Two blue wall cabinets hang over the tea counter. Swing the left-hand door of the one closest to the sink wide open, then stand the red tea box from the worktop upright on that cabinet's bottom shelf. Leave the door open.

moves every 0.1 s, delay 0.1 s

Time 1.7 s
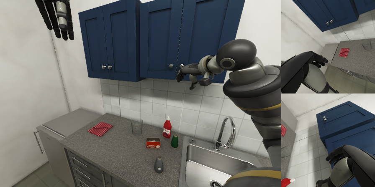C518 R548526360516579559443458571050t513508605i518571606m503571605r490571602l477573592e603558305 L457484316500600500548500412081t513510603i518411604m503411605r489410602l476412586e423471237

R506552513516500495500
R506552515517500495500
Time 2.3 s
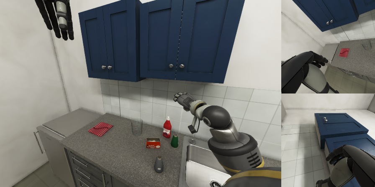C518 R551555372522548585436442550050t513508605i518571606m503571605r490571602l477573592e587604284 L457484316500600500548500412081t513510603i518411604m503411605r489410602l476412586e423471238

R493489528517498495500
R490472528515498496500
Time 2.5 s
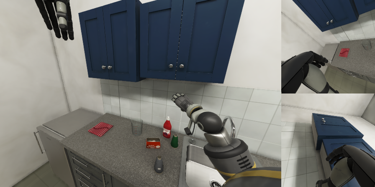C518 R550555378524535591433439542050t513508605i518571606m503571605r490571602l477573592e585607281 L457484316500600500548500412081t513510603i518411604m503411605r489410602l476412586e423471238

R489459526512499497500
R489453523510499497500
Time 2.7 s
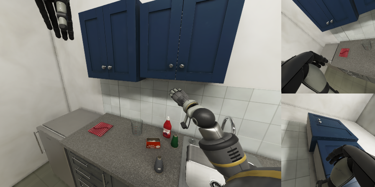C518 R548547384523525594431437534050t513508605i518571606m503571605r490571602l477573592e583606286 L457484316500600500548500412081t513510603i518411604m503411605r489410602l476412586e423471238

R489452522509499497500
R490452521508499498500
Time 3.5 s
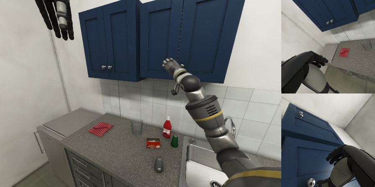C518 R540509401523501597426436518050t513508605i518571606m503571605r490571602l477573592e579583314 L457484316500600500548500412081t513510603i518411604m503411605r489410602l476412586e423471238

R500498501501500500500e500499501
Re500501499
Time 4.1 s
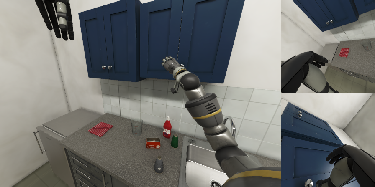C518 R540508402523500597425436517050t513508605i518571606m503571605r490571602l477573592e578582316 L457484316500600500548500412081t513510603i518411604m503411605r489410602l476412586e423471238

R508501521500505500500t500508500i500497500m500498500
R510501527500506500500t500501500i500498500m500499500
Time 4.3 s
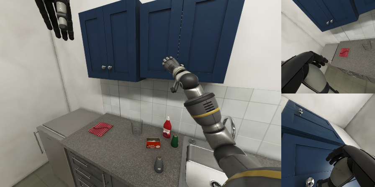C518 R542508406526500597426436520048t513509605i518570605m503570605r490570602l477571592e577581317 L457484316500600500548500412081t513510603i518411604m503411605r489410602l476412586e423471238

R511500528500506500500
R511501526499505500500
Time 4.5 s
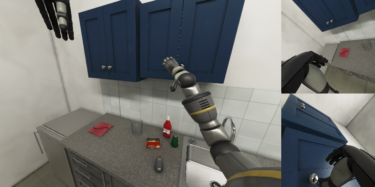C518 R544508412530500595427436523044t513512605i518569605m503569605r490570602l477571592e575580319 L457484316500600500548500412081t513510603i518411604m503411605r489410602l476412586e423471238

R510500523500503500500
R509500520500502500500
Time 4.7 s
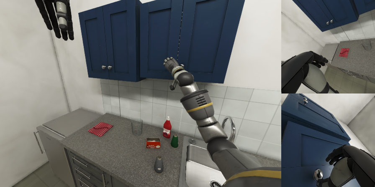C518 R547508418533500594428436526046t513511605i518569605m503569605r490570602l477571592e573578321 L457484316500600500548500412081t513510603i518411604m503411605r489410602l476412586e423471238

R508500517500502500500
R507500515t500501500i500498500m500498500r500498500l500499500
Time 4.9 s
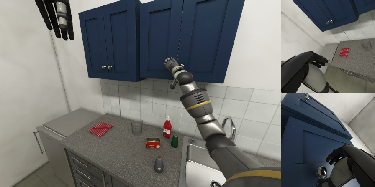C518 R549508422535500594428436527046t513510605i518569605m503569605r490570602l477571592e572576322 L457484316500600500548500412081t513510603i518411604m503411605r489410602l476412586e423471238

R506500513t500505500i500495500m500495500r500495500l500495500
R505500510m500495500r500495500
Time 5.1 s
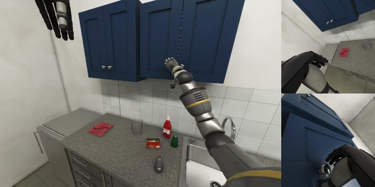C518 R550508425535500594428436527044t513511605i518568605m503568605r490569602l477570592e572575323 L457484316500600500548500412081t513510603i518411604m503411605r489410602l476412586e423471238

R503500505i500495500m500495500r500495500l500496500
Rt500504500i500495500m500495500r500495500l500495500
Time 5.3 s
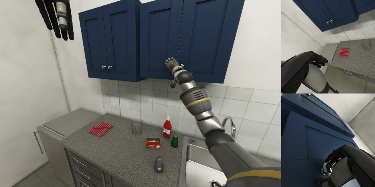C518 R551508427535500594428436527039t513513605i518564605m503564605r490565602l477566592e572573324 L457484316500600500548500412081t513510603i518411604m503411605r489410602l476412586e423471238

Rt499504500r500496500
Rt499506500i500496500m500496500r500495500l500495500
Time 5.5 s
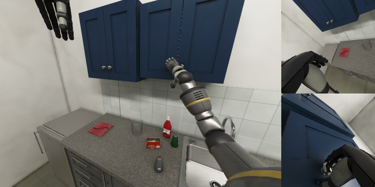C518 R551508427535500594428436527036t513513605i518561605m503561605r490562602l477564592e572573324 L457484316500600500548500412081t513510603i518411604m503411605r489410602l476412586e423471238

Rt499510500i500494500m500495500r500493500l500494500
Rt499513500m500495500r500495500
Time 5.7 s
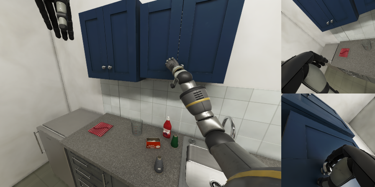C518 R551508427536500593429436527033t513514605i518559605m503559605r490559602l477561592e572573324 L457484316500600500548500412081t513510603i518411604m503411605r489410602l476412586e423471238

Rt500513500i500494500m500495500r500495500l500495500
Rt500507500i500500499m500495500r500495500l500495500
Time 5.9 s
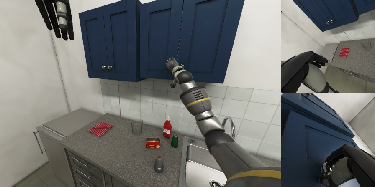C518 R551508427535500593429436527023t513520605i518557606m504556605r490556602l477558592e572573324 L457484316500600500548500412081t513510603i518411604m503411605r489410602l476412586e423471238

Rt500503499i500498499m500498500
Rt501513496i500492498m500498499r500495500l500495500
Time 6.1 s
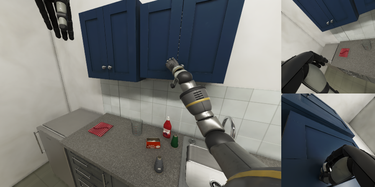C518 R551508427535500593429436527020t513522606i518557606m504553606r490553602l476554592e572573324 L457484316500600500548500412081t513510603i518411604m503411605r489410602l476412586e423471238

Rt502522492i499486497m500496498
Rt502526489i499483495m500495497
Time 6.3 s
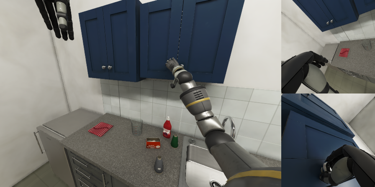C518 R551508427536500593429436527017t513524604i518556605m504552605r490550602l476552592e572573324 L457484316500600500548500412081t513510603i518411604m503411605r489410602l476412586e423471238

hold
Rt502523491i499483494m500496498
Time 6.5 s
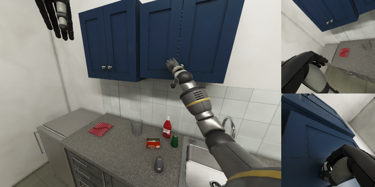C518 R551508427536501593429436528013t513527603i517556606m503551604r490549602l476551592e572573324 L457484316500600500548500412081t513510603i518411604m503411605r489410602l476412586e423471238

Rt502521492
hold
R499499500t503520493
R496499497501502499500
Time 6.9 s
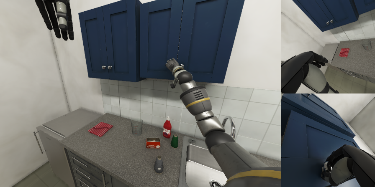C518 R551509427536501593429436528013t512528603i517556605m503550604r490549602l476550592e572573324 L457484316500600500548500412081t513510603i518411604m503411605r489410602l476412586e423471238

R493499492501505499500
R486499484500509500500t502519493i500484495m500497499
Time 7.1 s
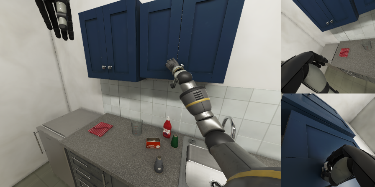C518 R551509426537500593429436529013t512528603i517555605m503550604r490549602l476550592e571574324 L457484316500600500548500412081t513510603i518411604m503411605r489410602l476412586e423471238

R480499477500512500500
R474499472501515500500t503519493
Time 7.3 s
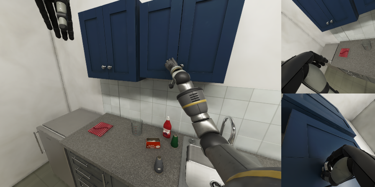C518 R549509424543501590431436534013t512527604i517555605m503550604r490549602l476550592e565577324 L457484316500600500548500412081t513510603i518411604m503411605r489410602l476412586e422471237

R471499471501517500500i500485495m501498499
R469499474500518500500
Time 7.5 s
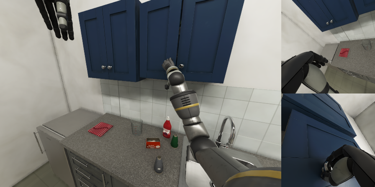C518 R545509418553500585435436541013t512527604i517555605m503550604r490549602l476550592e555582325 L457484316500600500548500412081t513510603i518411604m503411605r489410602l476412586e422471238

R468500477500518500500t503518494i499486495
R467500479500517500500
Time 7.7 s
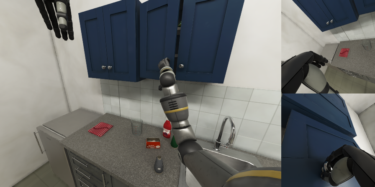C518 R539508412564501577441436549013t512527604i518554605m503550604r490549602l476550592e544585325 L457484316500600500548500412081t513510603i518411604m503411605r489410602l476412586e423471238

R465500481500517500500t502514496i499490497
R465500484501517499500t501505499i500496499m500499500
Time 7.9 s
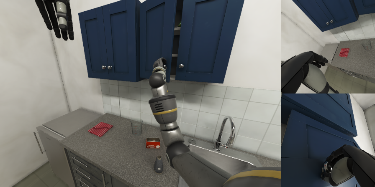C518 R533508407573501568448436557013t512527604i518554605m504550604r490549602l476550592e533586324 L457484316500600500548500412081t513510603i518411604m503411605r489410602l476412586e423471238

R467500487501515499500t501500500i501500500m500501500e476491500
R475500492500511500500t500499500i501501500r500501500l500501500e492490504
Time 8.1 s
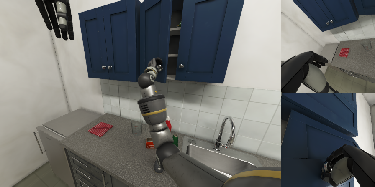C518 R526508403582500558456436563014t512526604i518555605m504550604r490549602l476550592e523585323 L457484316500600500548500412081t513510603i518411604m503411605r489410602l476412586e423471238

R486500496500507500500m500501500r500502500l500502500e498492504
R495497495500502500500t501501500i500501500m500501500e503496503
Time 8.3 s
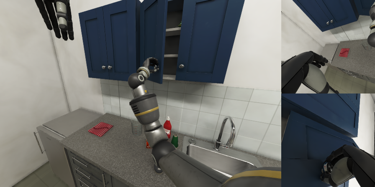C518 R521508400586500550462436566017t512524604i518555605m504551604r490549602l476551592e521583323 L457484316500600500548500412081t513510603i518411604m503411605r489410602l476412586e423471238

R499493492500498500500t501499500i500503500m500503500r500504500l500504500e507499503
R501489489500494500500t500495500i499507500m500509500r500508500l500507500
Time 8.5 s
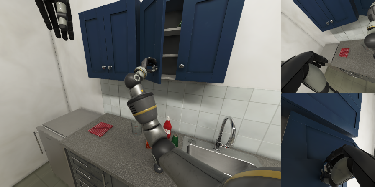C518 R519508399587500548463436567018t513523604i519556605m504552604r490550602l476552592e522582324 L457484316500600500548500412081t513510603i518411604m503411605r489410602l476412586e423471238

R503489486500492500500t499490500i499510500m500512501r500510500l500512500
R508494482500488500500i499508500m500510501r500513500l500511500
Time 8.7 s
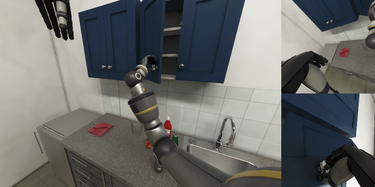C518 R519505397585500552460436566023t513522604i519559605m504555604r490553602l476555592e523581324 L457484316500600500548500412081t513510603i518411604m503411605r489410602l476412586e423471238

R513498479500485500500t500494500i500503500l501509500
R516499477500483500500m500503500
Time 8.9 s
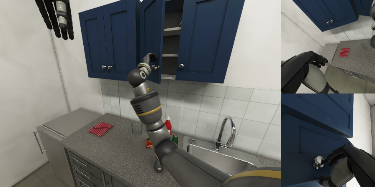C518 R521504394580500559454436562037t512515604i518566606m504563605r490561602l476563592e525583324 L457484316500600500548500412081t513510603i518411604m503411605r489410602l476412586e423471238

R517500478500482500500
R518501485500482500500
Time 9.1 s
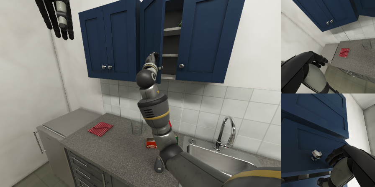C518 R524503389572500569447436555040t512513604i518566606m504565605r490566602l477567592e530587323 L457484316500600500548500412081t513510603i518411604m503411605r489410602l476412586e423471238

R521502493500482500500
R523503498500482500500
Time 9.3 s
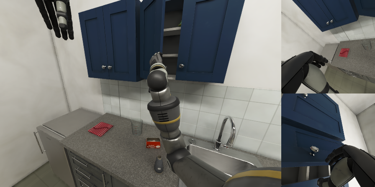C518 R527504385562500579439436547040t512513604i518566606m504566605r490566602l477568592e538589322 L457484316500600500548500412081t513510603i518411604m503411605r489410602l476412586e423471238

R525504503500482500500
R528505512500481500500
